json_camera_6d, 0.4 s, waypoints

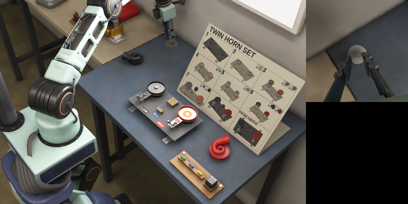R 78 -305 1695, 18 62 76, 43 65 -63, 31. Base. Camera 1056, 1 -69 -72
{"arm": {"position": [0.078, -0.305, 1.695], "rotation": [0.884, -0.441, 0.151, 0.431, 0.648, -0.628], "gripper": 0.031}, "base": [0.000, 0.000, 0.000]}

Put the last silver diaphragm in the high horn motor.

{"arm": {"position": [0.083, -0.292, 1.713], "rotation": [0.884, -0.442, 0.150, 0.431, 0.649, -0.627], "gripper": 0.031}, "base": [0.000, 0.000, 0.000]}
